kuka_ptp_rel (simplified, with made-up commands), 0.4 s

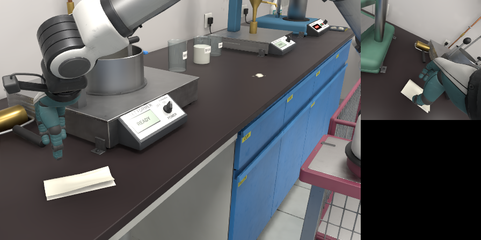R joints 26 42 -25 83 -26 48 90, 722 -635 962, 2 -2 -100, -44 -90 1, 53, tips 15 13 124, 21 81 126, 4 81 125, -12 82 122. Camera 1108 -95 1289, -76 -50 -41, -55 83 1

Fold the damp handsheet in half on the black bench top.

PTP_REL {A1 -3.49, A2 -2.22, A3 0.14, A4 0.67, A5 0.21, A6 3.61, A7 0.39}
GRIP(61.9)
